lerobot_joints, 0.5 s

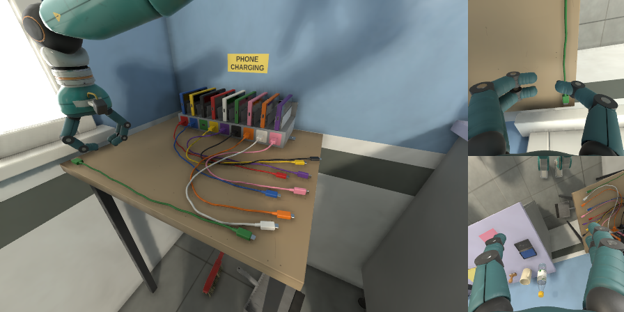R joints 117 52 -54 97 120 -115 -8, 361 -92 446, 0 0 -100, 0 100 0, 126, tips 0 -75 146, 12 74 147, -12 74 147. L joints 95 25 126 119 -76 -73 -119, 204 559 53, 0 7 -100, -99 -14 -1, 25, tips 0 22 130, 12 -20 131, -12 -20 131. Torso joints 477. Base. Head 46 31. Camera 171 65 254, 60 62 -52, 72 -70 0
{"right_j1.pos": 117.2, "right_j2.pos": 52.0, "right_j3.pos": -53.7, "right_j4.pos": 97.0, "right_j5.pos": 120.2, "right_j6.pos": -115.2, "right_j7.pos": -7.7, "right_grip.pos": 100, "right_thumb_x.pos": 0.0, "right_thumb_y.pos": -74.9, "right_thumb_z.pos": 145.6, "right_index_x.pos": 11.5, "right_index_y.pos": 73.6, "right_index_z.pos": 146.7, "right_middle_x.pos": -11.5, "right_middle_y.pos": 73.6, "right_middle_z.pos": 146.7, "left_j1.pos": 95.0, "left_j2.pos": 24.8, "left_j3.pos": 125.6, "left_j4.pos": 119.0, "left_j5.pos": -76.2, "left_j6.pos": -72.6, "left_j7.pos": -119.4, "left_grip.pos": 20, "left_thumb_x.pos": 0.0, "left_thumb_y.pos": 21.7, "left_thumb_z.pos": 129.6, "left_index_x.pos": 11.5, "left_index_y.pos": -20.5, "left_index_z.pos": 130.8, "left_middle_x.pos": -11.5, "left_middle_y.pos": -20.1, "left_middle_z.pos": 130.8, "t1.pos": 477.2, "forward.pos": 0.0, "left.pos": 0.0, "turn_left.pos": 0.0, "pan.pos": 45.9, "tilt.pos": 31.1}

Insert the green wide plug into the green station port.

{"right_j1.pos": 117.2, "right_j2.pos": 52.0, "right_j3.pos": -53.8, "right_j4.pos": 96.9, "right_j5.pos": 120.2, "right_j6.pos": -115.2, "right_j7.pos": -7.7, "right_grip.pos": 100, "right_thumb_x.pos": 0.0, "right_thumb_y.pos": -74.9, "right_thumb_z.pos": 145.6, "right_index_x.pos": 11.5, "right_index_y.pos": 73.6, "right_index_z.pos": 146.8, "right_middle_x.pos": -11.5, "right_middle_y.pos": 73.6, "right_middle_z.pos": 146.8, "left_j1.pos": 87.1, "left_j2.pos": 36.0, "left_j3.pos": 128.5, "left_j4.pos": 112.0, "left_j5.pos": -75.2, "left_j6.pos": -72.2, "left_j7.pos": -113.4, "left_grip.pos": 20, "left_thumb_x.pos": 0.0, "left_thumb_y.pos": 22.2, "left_thumb_z.pos": 129.9, "left_index_x.pos": 11.5, "left_index_y.pos": -20.2, "left_index_z.pos": 130.7, "left_middle_x.pos": -11.5, "left_middle_y.pos": -19.7, "left_middle_z.pos": 130.7, "t1.pos": 477.3, "forward.pos": 0.0, "left.pos": 0.0, "turn_left.pos": 0.0, "pan.pos": 45.8, "tilt.pos": 31.0}
